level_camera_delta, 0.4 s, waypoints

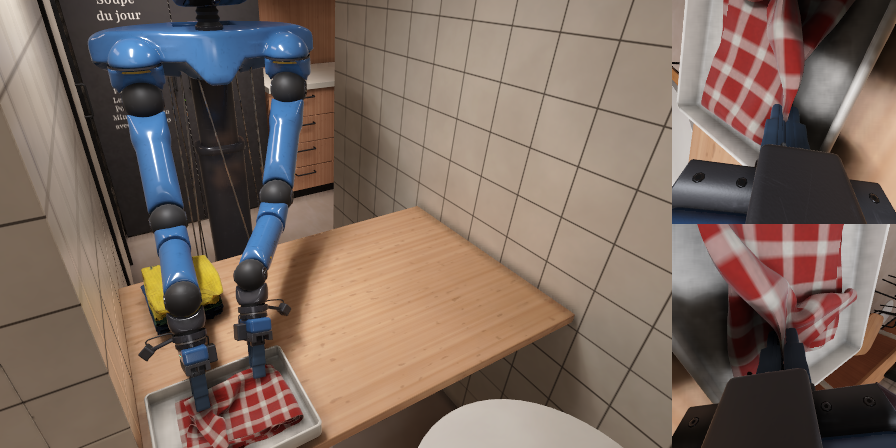R -275 788 565, 20 82 -53, 44 -56 -70, 7. L -172 798 655, 11 79 -61, -50 57 65, 4. Base. Camera 829, 1 52 86, 100 -1 0

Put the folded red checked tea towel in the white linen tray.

R495504506502503499501 L500500500499500500496 B500500500
